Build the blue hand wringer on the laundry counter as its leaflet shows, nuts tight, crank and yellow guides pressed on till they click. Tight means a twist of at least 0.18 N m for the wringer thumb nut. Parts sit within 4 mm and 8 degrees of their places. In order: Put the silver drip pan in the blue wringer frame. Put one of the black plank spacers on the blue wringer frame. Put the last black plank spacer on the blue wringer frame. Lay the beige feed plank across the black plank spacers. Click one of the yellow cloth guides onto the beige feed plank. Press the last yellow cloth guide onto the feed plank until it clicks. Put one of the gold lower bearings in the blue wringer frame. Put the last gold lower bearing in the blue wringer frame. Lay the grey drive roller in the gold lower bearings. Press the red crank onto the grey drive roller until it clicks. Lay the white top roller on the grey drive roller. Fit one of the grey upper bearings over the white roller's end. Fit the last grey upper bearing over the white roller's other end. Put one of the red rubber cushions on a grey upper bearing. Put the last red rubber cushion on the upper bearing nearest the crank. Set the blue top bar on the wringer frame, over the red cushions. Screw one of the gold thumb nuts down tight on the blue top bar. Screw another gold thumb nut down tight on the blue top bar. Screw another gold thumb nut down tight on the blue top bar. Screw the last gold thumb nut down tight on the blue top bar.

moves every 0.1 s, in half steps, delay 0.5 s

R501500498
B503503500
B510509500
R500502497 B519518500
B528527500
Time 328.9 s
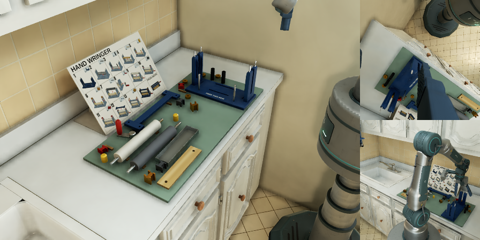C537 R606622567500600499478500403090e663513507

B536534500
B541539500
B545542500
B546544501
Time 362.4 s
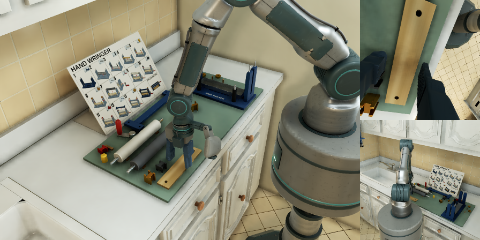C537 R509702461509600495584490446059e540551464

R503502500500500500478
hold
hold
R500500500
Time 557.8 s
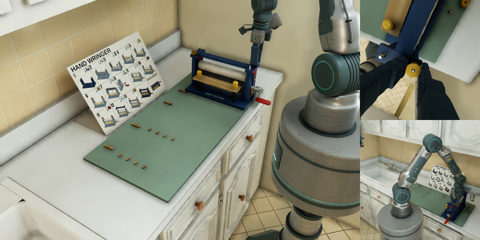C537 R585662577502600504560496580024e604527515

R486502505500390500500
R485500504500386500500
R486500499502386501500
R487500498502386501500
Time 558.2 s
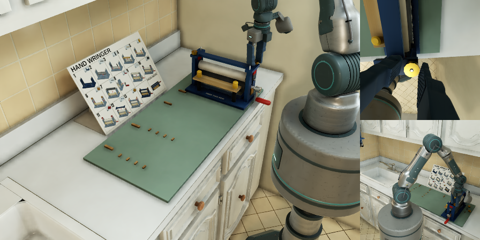C537 R587662577503600503571496570033e604527515

R488500493502388501500
R487500491502388501500
R489500487500388500500
R492500487500388500500
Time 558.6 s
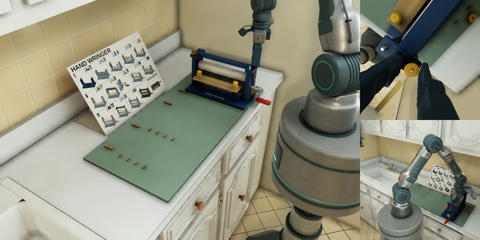C537 R583662578499600504496496600033e603527515

R495500484499386502500
R499500482499386502500
R501500481500388500500
R505500484500388500500
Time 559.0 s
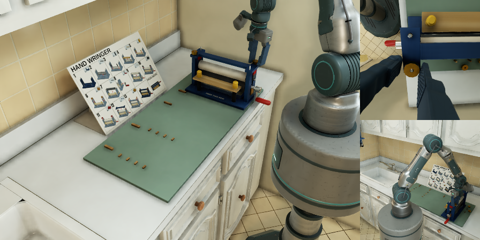C537 R580662576496600502423496563033e603527515

R507500483499388502500
R511500485499388502500
R512500487500388500500
R514502491500386500500
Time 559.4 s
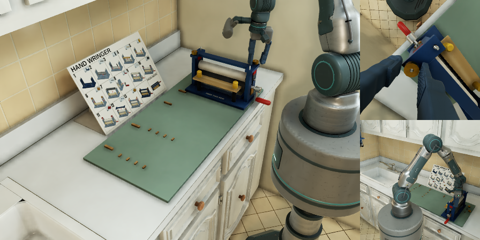C537 R580662574495600499400495494033e603527515

R516502492500386500500
R518500496500388500500
R517500500501388498500
R515500503501388498500
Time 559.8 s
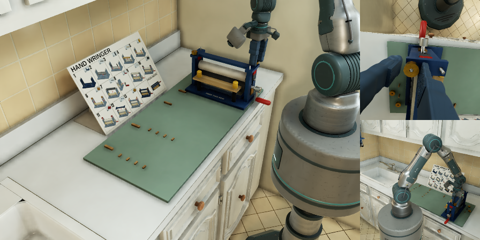C537 R581662571497600495446494416033e603527515

R514500505501388498500
R512500507500388500500
R510500510500388500500
R507500510501394498500
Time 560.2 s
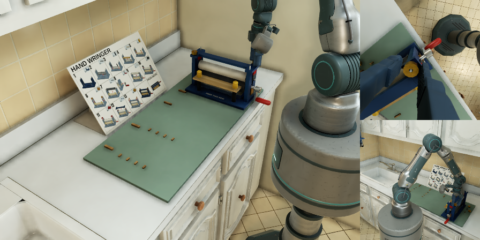C537 R585662570501600495528495404033e604526514

R505500506501434498500
hold
R501502498500498500500
hold
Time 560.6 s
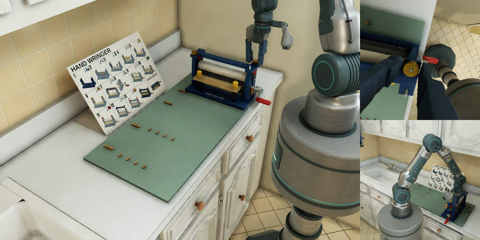C537 R587662572504600497590495457033e604527515

hold
R497500498501500498481
R495500496500508500500
R495500494500546500500
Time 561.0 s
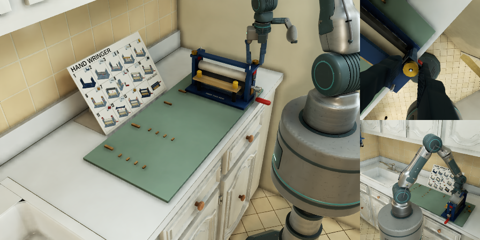C537 R588662573505600498599495485033e604527515

R497500490502588501500
R494500488500608500500
R491500489500612500500
R490500490499612502500
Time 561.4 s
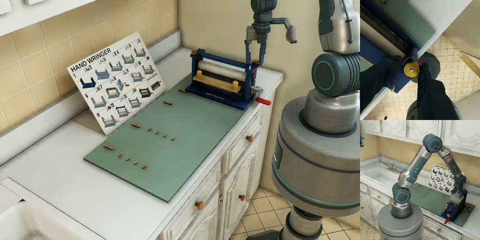C537 R587662573505600498598495483033e603527515

R489500492500612503500
R489500495500612503500
R487500498502610501500
R489500502500610500500
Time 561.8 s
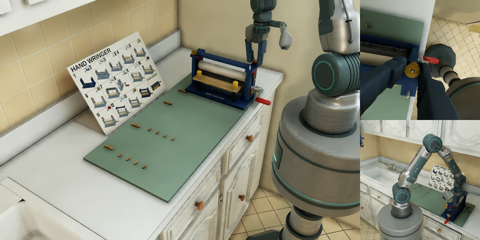C537 R586662572504600496562494422025e603527515

R490500503502610501500
R491500506502610501500
R492500507502612501500
R496500509502612501500
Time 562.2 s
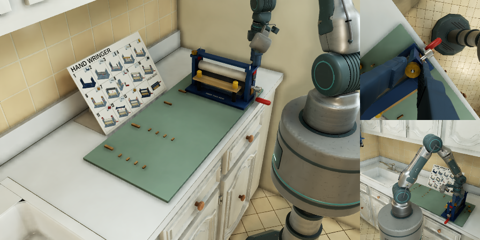C537 R583662571500600494483494402025e603527515

R497500510502606501500
R501500508502582501500
R502500504502558501500
R502500504500546500500
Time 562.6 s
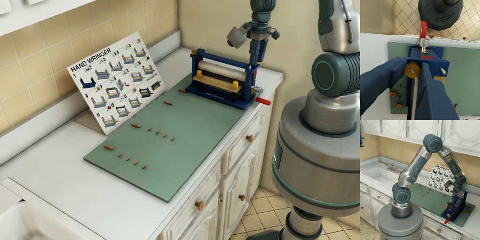C537 R581662572496600496416494446025e603527515

R503500502500544500500
R505500504500544500500
R505500504501544498500
R506500502501544498500
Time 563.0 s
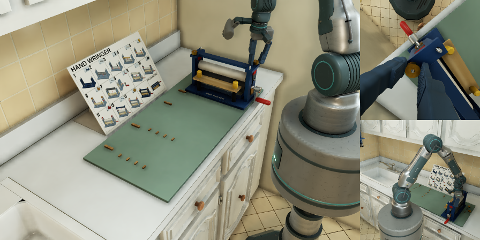C537 R580662574495600499400495506025e603527515

R506500502501544498500
R506500502500544500500
R506500502500542500500
R506500499500532500500
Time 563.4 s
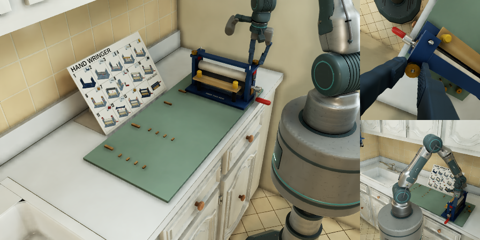C537 R580662575495600500408495538025e603527515

R506500499501522498500
R501500496500490500500
hold
hold
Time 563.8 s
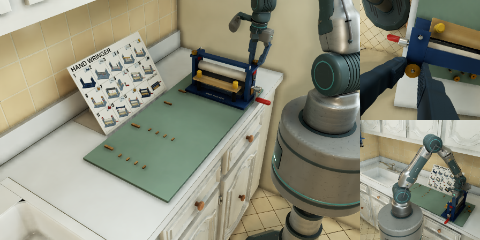C537 R581662576495600502424495565025e603527515

hold
hold
hold
R502502497501516498500
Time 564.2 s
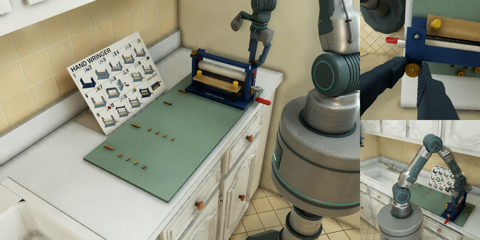C537 R581662576495600502425495566025e604527515

R503502500501534498500
R506502499500544500500
R506502499500542500500
R506502499500532500500
R504502498500520500500
R504502498500516500500
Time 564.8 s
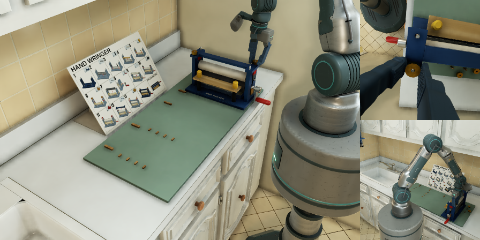C537 R581662576496600503430495571026e603527515

R502502497500514497500
R502502497498514499500
R502502497500514500500
R504502498500524500500
